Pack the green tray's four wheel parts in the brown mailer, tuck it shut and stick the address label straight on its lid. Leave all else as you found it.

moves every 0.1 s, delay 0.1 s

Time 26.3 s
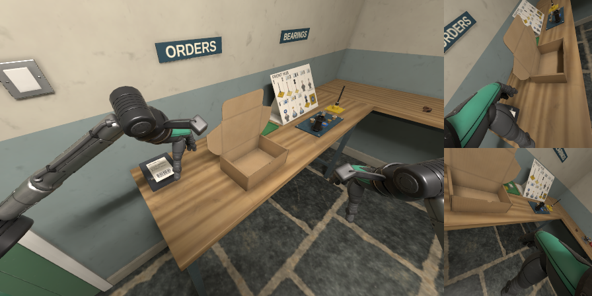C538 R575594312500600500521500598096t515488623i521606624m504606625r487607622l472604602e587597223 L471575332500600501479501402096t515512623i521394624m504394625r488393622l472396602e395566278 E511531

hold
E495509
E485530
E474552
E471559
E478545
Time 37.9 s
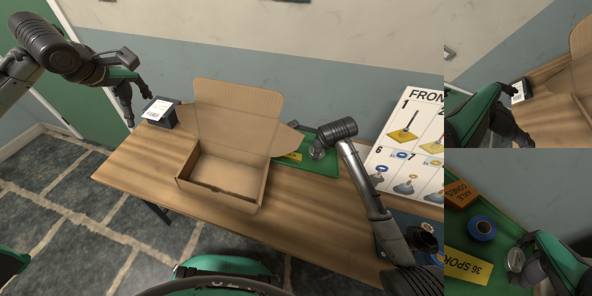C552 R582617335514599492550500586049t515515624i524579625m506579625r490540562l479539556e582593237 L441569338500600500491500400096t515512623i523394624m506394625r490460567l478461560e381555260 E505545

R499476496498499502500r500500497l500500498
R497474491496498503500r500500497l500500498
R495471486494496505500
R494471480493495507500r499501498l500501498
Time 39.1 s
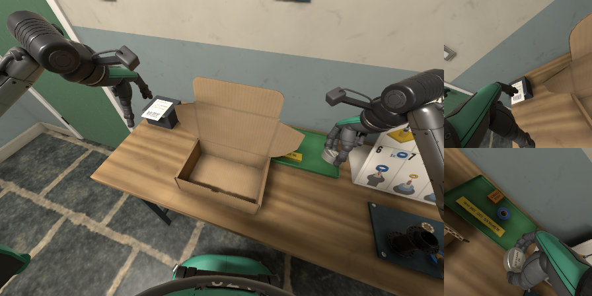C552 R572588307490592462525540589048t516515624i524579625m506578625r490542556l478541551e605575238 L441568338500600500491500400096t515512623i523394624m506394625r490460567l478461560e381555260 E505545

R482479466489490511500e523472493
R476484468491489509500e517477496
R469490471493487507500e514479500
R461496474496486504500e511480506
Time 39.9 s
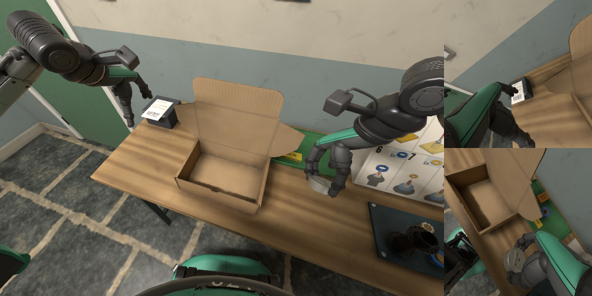C552 R547581284498584446486554583048t516515624i524579625m506578625r490542556l478541551e614559244 L441568338500600501491500400096t515512623i523394624m506394625r490460567l478461560e381555261 E505545

R458509499509492497500e485498531
R463509508512496497500e485495530
R469509515515500496500e484496528
R474510521517503496500e482503525
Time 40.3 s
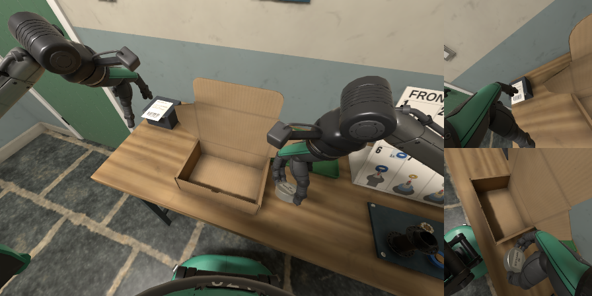C552 R531585286507591458480542588048t516515624i524579625m506578625r490542556l478541551e607558256 L441569338500600500491500400096t515512623i523394624m506394625r490460567l478461560e381555260 E505545

R476509525518505496500e479508522
R477510526518506496500e477509520
R479509525517506496500
R481509523516505496500
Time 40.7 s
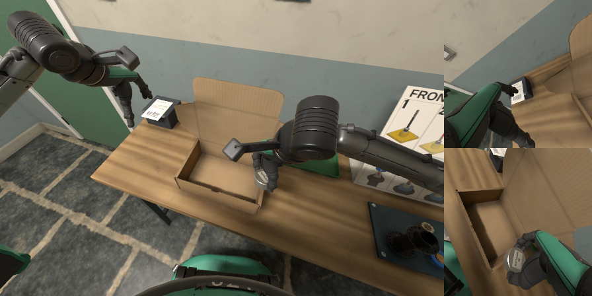C552 R521589297511597481489521597048t516515624i524579625m506578625r490542556l478541551e598561265 L441568338500600500491500400096t515512623i523394624m506394625r490460567l478461560e381555260 E505545

R483508520515505497500
R485507517513504497500
R490504512509503498500
R495502506
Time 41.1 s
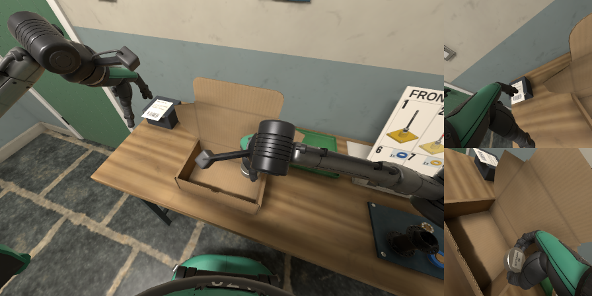C552 R515592305515599499495502600048t516515624i524579625m506578625r490542556l478541551e591563270 L441569338500600500491500400096t515512623i523394624m506394625r490460567l478461560e381555260 E505545

R499500501
hold
hold
hold
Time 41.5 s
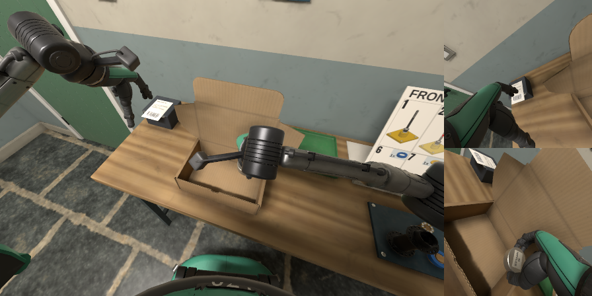C552 R514593306516599501496500600048t516515624i524579625m506578625r490542556l478541551e591564270 L441569338500600500491500400096t515512623i523394624m506394625r490460567l478461560e381555260 E505545

R501508500
R502518500
R503528500
R502533500500499500500
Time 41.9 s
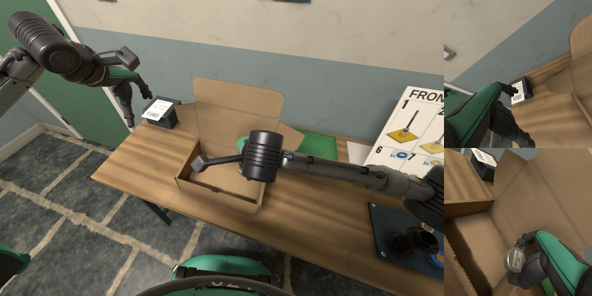C552 R515597306516599500496500600048t516515624i524579625m506578625r490542556l478541551e592565268 L441569338500600500491500400096t515512623i523394624m506394625r490460567l478461560e381555260 E505545

R501536499e504507491
R500535499
R500530499
R500524499
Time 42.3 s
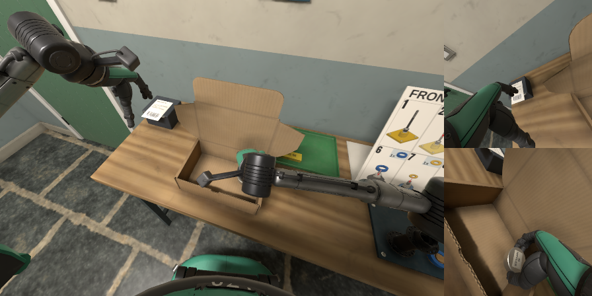C552 R515612306516599500495500600048t516515624i524579625m506578625r490542556l478541551e593569264 L441569338500600500491500400096t515512623i523394624m506394625r490460567l478461560e381555260 E505545

R500516500
R500510500
R500504500
hold
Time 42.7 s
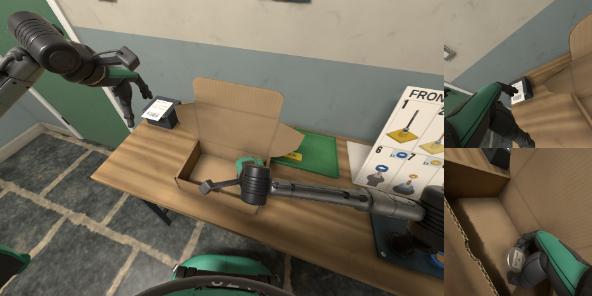C552 R515618307515599501495500600048t516515624i524578625m506578625r490542556l478541551e593570263 L441569338500600500491500400096t515512623i523394624m506394625r490460567l478461560e381555260 E505545

hold
Rt501508499i499496500m500496499
R500500500t500501500i500500501m500499500
R500499500t500499500i500501500m500501500
R500497500t500499500i500502500m500502500
R500489500t500499500i500503500m500503500
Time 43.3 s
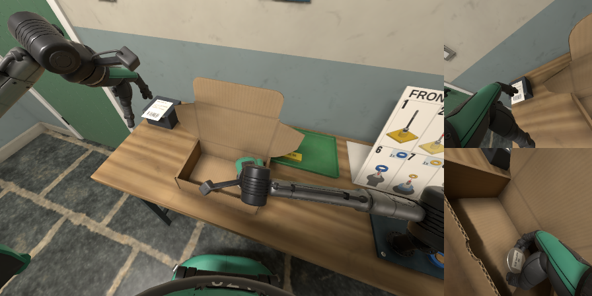C552 R515618306515599501495500600051t515513624i524579625m506579625r490542556l478541551e593570263 L441569338500600500491500400096t515512623i523394624m506394625r490460567l478461560e381555261 E505545

R500479500t500498500i500503500m500503500
R499468499t500495500i500505500m500506500r500500503l500499502e500489509
R499461499500499500500r500499504l500498505
R497454498500498501500m500503500r500497504
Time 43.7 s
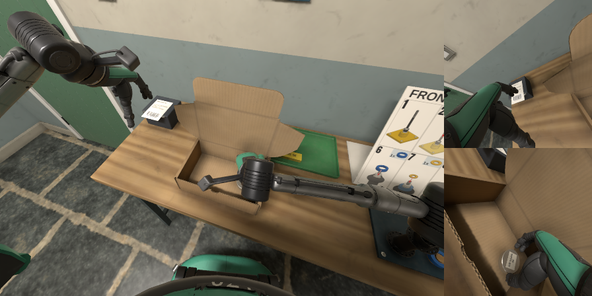C552 R515608306515599501495500600060t515509624i524584625m506584625r490542558l478541553e593567266 L441569338500600500491500400096t515512623i523394624m506394625r490460567l478461560e381555260 E505545

R496450497499497503500r500499505
R494447495499495504500r500500504l501500502
R492446493499493504500r500501503e497483514
R491446492499492505500r500500502l500500502e497480515
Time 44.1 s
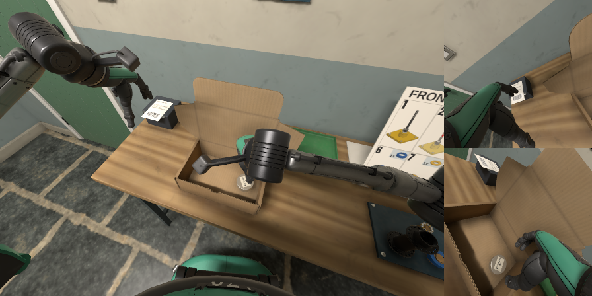C552 R513588304511599501490500599063t515507624i524585625m506586625r490540564l479539557e592561270 L441569338500600500491500400096t515512623i523394624m506394625r490460567l478461560e381555260 E505545

R490445492499492506500r500500502l500500502e500470516
R490445491499492507500e504458516
R490445491499491507500e507450514
R492447492499491507500e505461509
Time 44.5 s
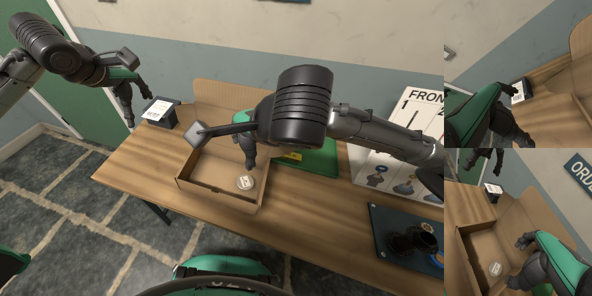C552 R509566301503600501478500598063t515507624i524585625m506586625r490541566l478539559e593546277 L441569338500600500491500400096t515512623i523394624m506394625r490460567l478461560e381555260 E505545

R494449496499491507500e501475505
R500455504499491506500e504486500
R507462512499490506500
R516469522499490506500
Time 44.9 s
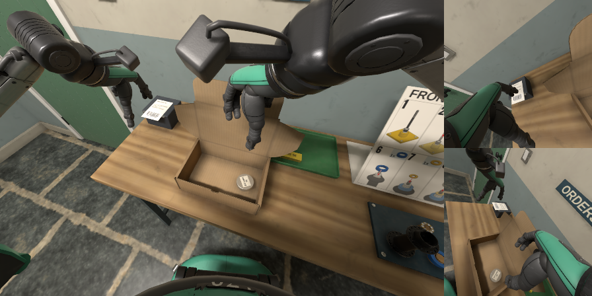C552 R507547300495600500465498594063t515507624i524585625m506586625r490541566l478539559e595538277 L441569338500600500491500400096t515512623i523394624m506394625r490460567l478461560e381555260 E505545

R523476529499490506500
R529481537500489505500
R532486541500489505500
R534490542500491504500
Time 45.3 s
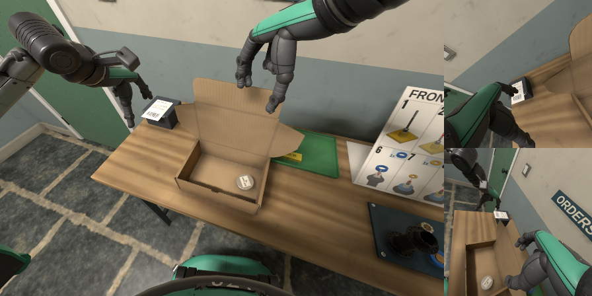C552 R516537313488599497451497587063t515507624i524585625m506586625r490541566l478539559e602540271 L441569338500600500491500400096t515512623i523394624m506394625r490460567l478461560e381555260 E505545

R533495540500493504500e505509493
R531503536501496503500e504510494
R529514531500499502500
R527525526500504501500
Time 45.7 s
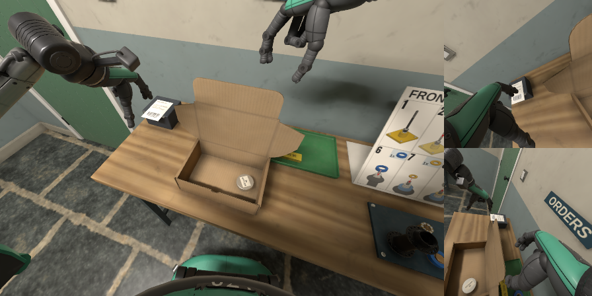C552 R529536328483598495444494583063t515507624i524585625m506586625r490541566l478539559e604543268 L441569338500600500491500400096t515512623i523394624m506394625r490460567l478461560e381555260 E505545

R526533521500508500500
R524542517499511499500
R523546514499513499500
R522549513499514499500
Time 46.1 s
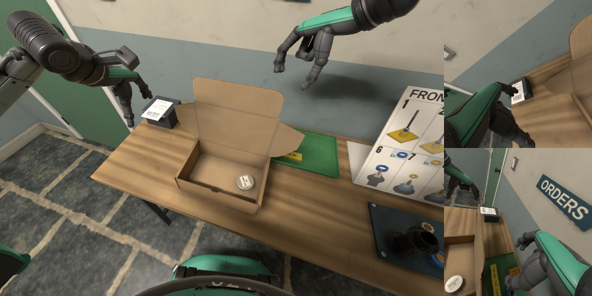C552 R539550336482598495453496588063t515507624i524585625m506586625r490541566l478539559e608549261 L441568338500600501491500400096t515512623i523394624m506394625r490460567l478461560e381555260 E505545

R521550512499514498500
R522550513499514498500
R522549513499514499500
R522549513499514499500
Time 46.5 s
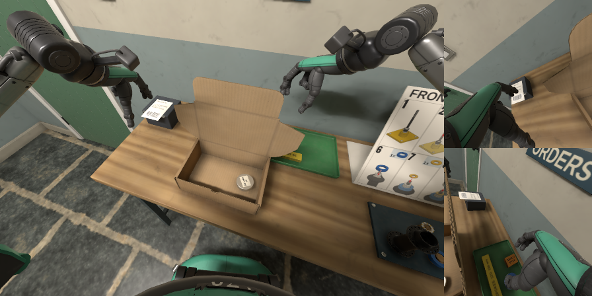C552 R548571342483598497472498596063t515507624i524585625m506586625r490541566l478539559e610554254 L441568338500600500491500400096t515512623i523394624m506394625r490460567l478461560e381555260 E505545

R521549512499514498500
R520548512499513498500
R518547510499511499500
R515542508500509499500e498508495
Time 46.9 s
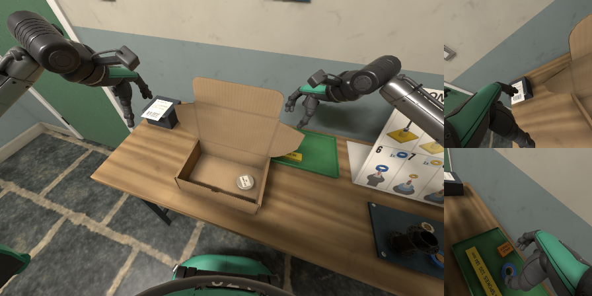C552 R557590347484599499490500600063t515507624i524585625m506586625r490541566l478539559e610559251 L441568338500600500491500400096t515512623i523394624m506394625r490460567l478461560e381555260 E505545

R511536506500507499500
R507529504500505499500
R503524502
R501513501
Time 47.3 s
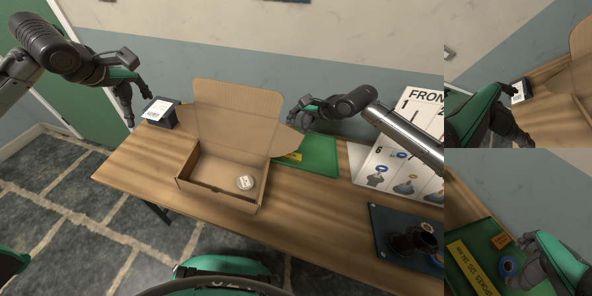C552 R561605350484599499499500600063t515507624i524585625m506586625r490541566l478539559e609563250 L441569338500600500491500400096t515512623i523394624m506394625r490460567l478461560e381555260 E505545

R500505500
hold
R501499499500501500500
hold
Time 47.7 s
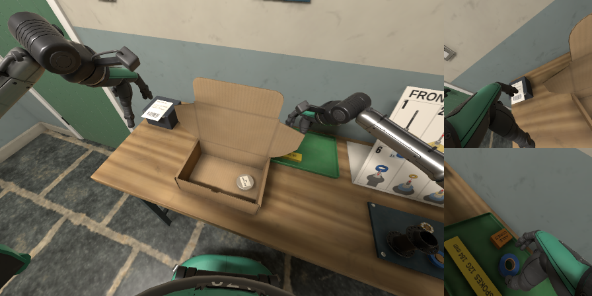C552 R561607350484599500500500600063t515507624i524585625m506586625r490541566l478539559e609563250 L441569338500600500491500400096t515512623i523394624m506394625r490460567l478461560e381555260 E505545

R500499500
R499501500t500498500i500502500m500502500
R499505499
R499511498
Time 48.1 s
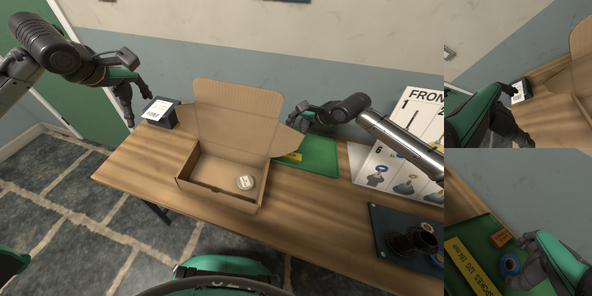C552 R561608350485599500500500600066t515506624i524587625m506587625r490541566l478539559e608563250 L441569338500600500491500400096t515512623i523394624m506394625r490460567l478461560e381555260 E505545

R499516498
R500519499
R500517499
R500514499
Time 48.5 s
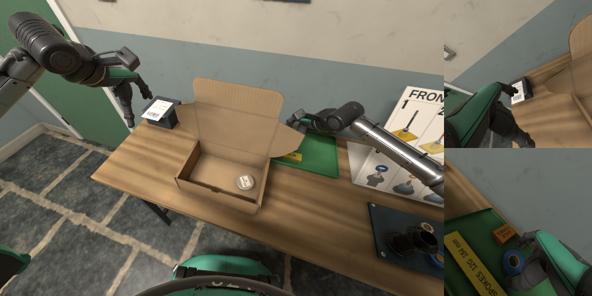C552 R561615349484599500500500600067t515506624i524587625m506588625r490541566l478539559e607566249 L441569338500600500491500400096t515512623i523394624m506394625r490460567l478461560e381555260 E505545

R500508499
R500503500
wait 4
R500499500
hold
hold
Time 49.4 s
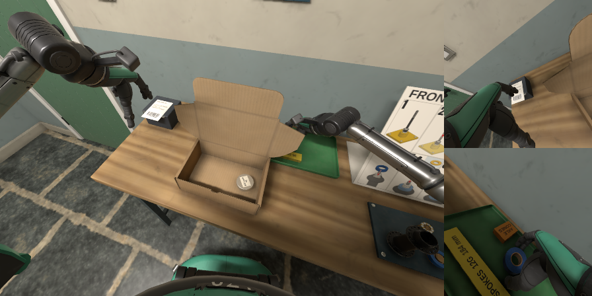C552 R561617349484599500500500600067t515506624i524587625m506588625r490541566l478539559e607566249 L441569338500600500491500400096t515512623i523394624m506394625r490460567l478461560e381555260 E505545

hold
Rt500506500i499494500m500494500
Rt500512500i499489500m500489500
Rt500512500i500488500m500488500
Rt499511500i500490500m500490500
Rt500504500i500499500m500499500
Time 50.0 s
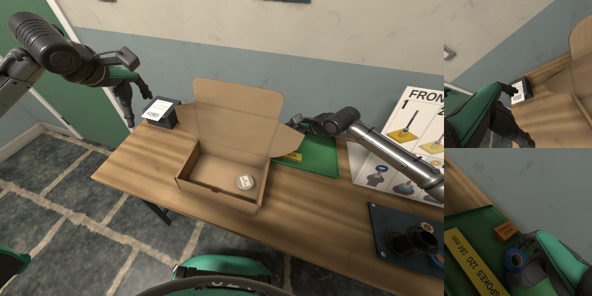C552 R561617349484599500500500600051t515512625i524578626m507579626r490541566l478539559e607566249 L441569338500600500491500400096t515512623i523394624m506394625r490460567l478461560e381555260 E505545

Rt501510499i499499500m500498499r500500497l501500498
Rt501516498i499496499m500496498
Rt501514498i499494499m500494498r500500497l501500497
R500495500t501515498i499491499m499491498r500500497
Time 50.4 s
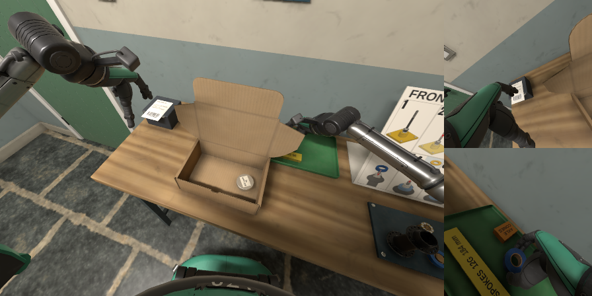C552 R561617349484599500500500600050t515514625i524579626m507580626r490541563l479539557e607566249 L441569338500600500491500400096t515512623i523394624m506394625r490460567l478461560e381555260 E505545

R500487500l500500498
R499477499m500491498r500500497l500500498
R498470497l500501498
R496463495500499502500r500501497l500501498
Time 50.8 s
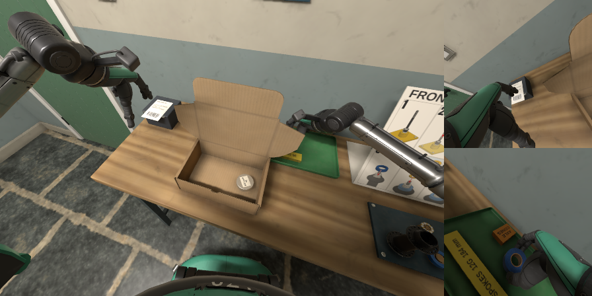C552 R560611349484599500500500600050t516514625i523579626m506579625r490540560l479539554e608564249 L441569338500600500491500400096t515512623i523394624m506394625r490460567l478461560e381555260 E505545

R495457492
R492453489500499503500r499501498l500501498
R491450486500499503500e510483499
R489448485500499504500e509482500
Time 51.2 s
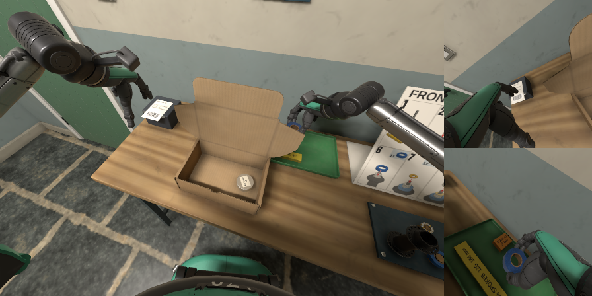C552 R558593345481598500499500600050t516514625i523579626m506579625r490541557l478541552e612559248 L441569338500600500491500400096t515512623i523394624m506394625r490460567l478461560e381555260 E505545

R489447484500499504500r500501499l500501499
R488447484500499504500
R489447483500499504500
R488447483500499504500
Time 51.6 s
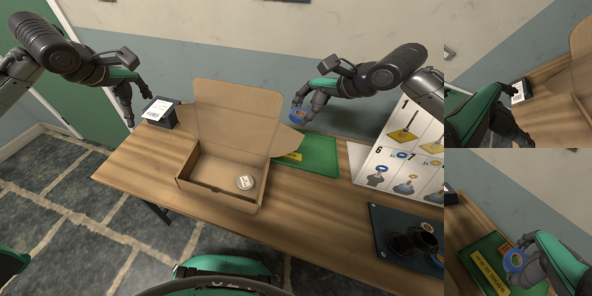C552 R553572339477597501498499600050t516514625i523579626m506579625r490542556l478542551e614552249 L441569338500600500491500400096t515512623i523394624m506394625r490460567l478461560e381555260 E505545

R489447483500499504500
R488447483500499504500
R487448483500499504500
R484453481500499503500
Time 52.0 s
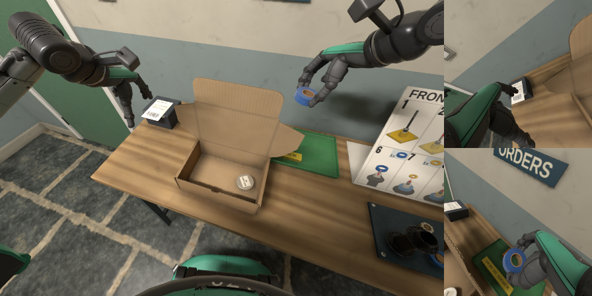C552 R548551332472596501497498600050t516514625i523579626m506579625r490542556l478542551e614547253 L441569338500600500491500400096t515512623i523394624m506394625r490460567l478461560e381555260 E505545

R480461479500499502500
R474471476501500500500
R468480474502500499500
R462489471502500497500e488490520
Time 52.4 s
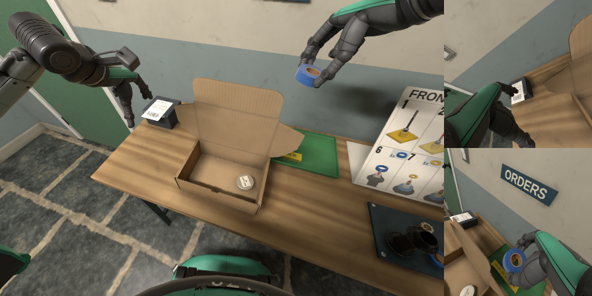C552 R539536323470595502497497600050t516514625i523579626m506579625r490542556l478542551e611543260 L441569338500600500491500400096t515512623i523394624m506394625r490460567l478461560e381555260 E505545

R457497469502501495500
R455503467502501494500
R453505467502501495500e477479527
R455508471501501495500e481467523
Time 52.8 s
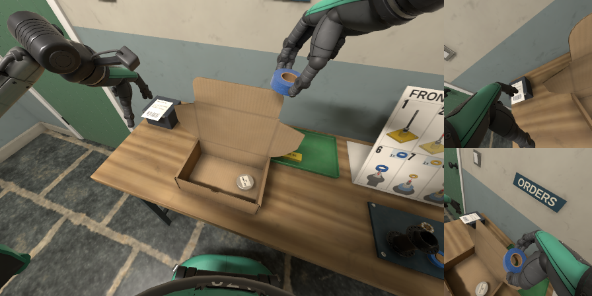C552 R522536310477597506498493600050t516514625i523579626m506579625r490542556l478542551e603538271 L441569338500600500491500400096t515512623i523394624m506394625r490460567l478461560e381555260 E505545

R459513476501501495500e481464520
R463522484500500496500e477481520
R467529492e475497518
R471537501499499499500e478509514
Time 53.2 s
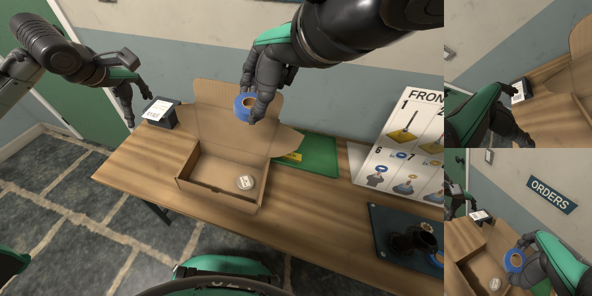C552 R506543302483598508499492600050t516514625i523579626m506579625r490542556l478542551e594529279 L441569338500600500491500400096t515512623i523394624m506394625r490460567l478461560e381555261 E505545

R475543508498499499500
R477547512497499499500
R479550514
R479550515498499500500
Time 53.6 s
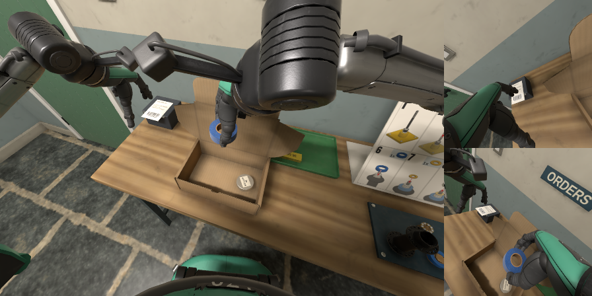C552 R496560305485599505498495600050t516514625i523579626m506579625r490542556l478542551e587537283 L441569338500600500491500400096t515512623i523394624m506394625r490460567l478461560e381555261 E505545

R479550515498499500500
R480548514498499500500
R481544513498499501500
R484538512498499501500
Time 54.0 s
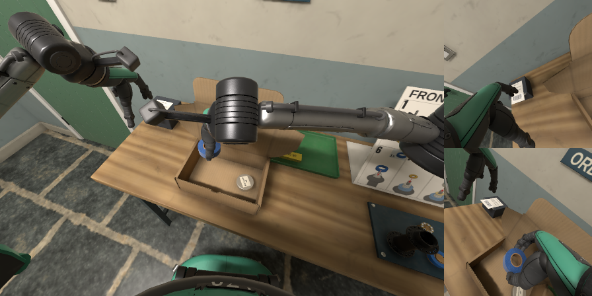C552 R488580311485599501496498600050t516514625i523579626m506579625r490542556l478542551e580546284 L441569338500600500491500400096t515512623i523394624m506394625r490460567l478461560e381555260 E505545

R487533511
R491523508499500500500
R496511503
hold
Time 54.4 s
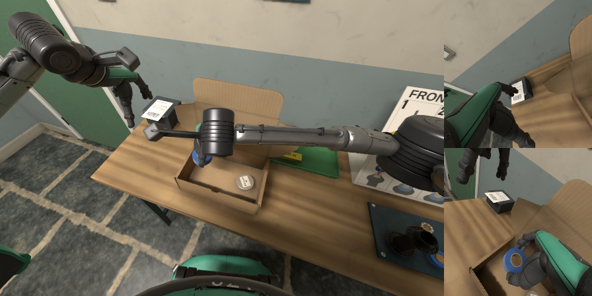C552 R482592315485599499496501600050t516514625i523579626m506579625r490542556l478542551e577551284 L441569338500600500491500400096t515512623i523394624m506394625r490460567l478461560e381555260 E505545

hold
hold
R500508501
R500518501
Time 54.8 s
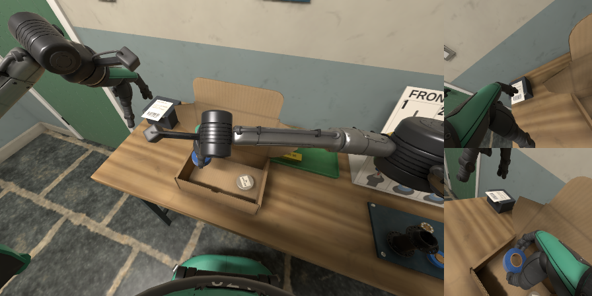C552 R482592315485599499496500600050t516514625i523579626m506579625r490542556l478542551e577551284 L441569338500600500491500400096t515512623i523394624m506394625r490460567l478461560e381555260 E505545

R501528501
R501533500
R501536500e501513495
R500536499e500512495
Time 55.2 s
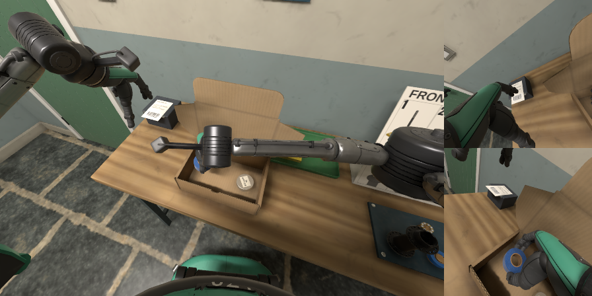C552 R483604315485599499496501600050t516514625i523579626m506579625r490542556l478542551e577557282 L441569338500600500491500400096t515512623i523394624m506394625r490460567l478461560e381555260 E505545

R500531499500499500500e499511495
R500524499e499509495
R501517500e499506497
R500511500
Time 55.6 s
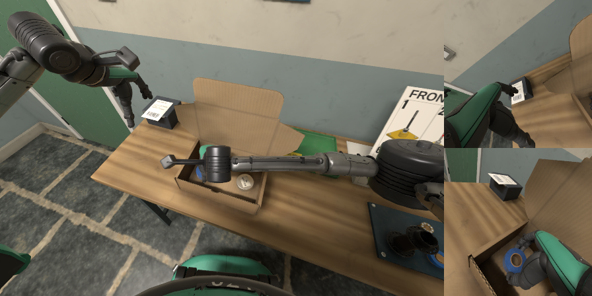C552 R483616315485599499495501600050t516514625i523579626m506579625r490542556l478542551e577561280 L441569338500600500491500400096t515512623i523394624m506394625r490460567l478461560e381555260 E505545

R500505500
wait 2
R500500499t500512498i500494499m500494499
R500499499t500504500i500498500m500498500
Rt500499500i500501500m500501500
R500496500t500499500i500501500m500501500
